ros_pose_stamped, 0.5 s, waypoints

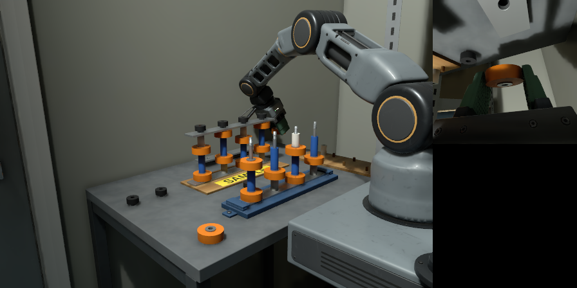R 601 -278 935, -10 -53 -84, 98 -20 1, 47. Base. Camera -170 634 1182, 75 -62 -25, -64 -77 -3
pose: {position: {x: 0.6009, y: -0.2784, z: 0.9348}, orientation: {x: 0.744, y: 0.606, z: -0.215, w: 0.179}}
gripper: {position: 0.0467}
base: {forward: 0.0000, left: 0.0000, turn_left: 0.000}

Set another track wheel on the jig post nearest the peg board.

pose: {position: {x: 0.5115, y: -0.2073, z: 0.9939}, orientation: {x: 0.903, y: 0.325, z: -0.265, w: 0.093}}
gripper: {position: 0.0367}
base: {forward: 0.0001, left: 0.0000, turn_left: -0.001}
